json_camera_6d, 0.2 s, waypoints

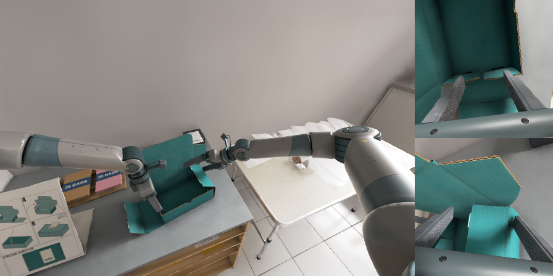R -55 141 789, -76 36 55, 65 28 71, 118. L -218 263 691, 9 75 66, 49 54 -68, 77. Base. Camera 719, 0 -78 -62
{"right": {"position": [-0.055, 0.141, 0.789], "rotation": [-0.100, -0.889, 0.447, 0.648, 0.282, 0.708], "gripper": 0.118}, "left": {"position": [-0.218, 0.263, 0.691], "rotation": [0.865, -0.390, 0.317, 0.493, 0.539, -0.682], "gripper": 0.077}, "base": [0.000, 0.000, 0.000]}

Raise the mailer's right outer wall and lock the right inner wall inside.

{"right": {"position": [-0.058, 0.140, 0.788], "rotation": [-0.086, -0.887, 0.454, 0.624, 0.307, 0.719], "gripper": 0.118}, "left": {"position": [-0.219, 0.270, 0.697], "rotation": [0.865, -0.388, 0.319, 0.494, 0.539, -0.682], "gripper": 0.077}, "base": [0.000, 0.000, 0.000]}
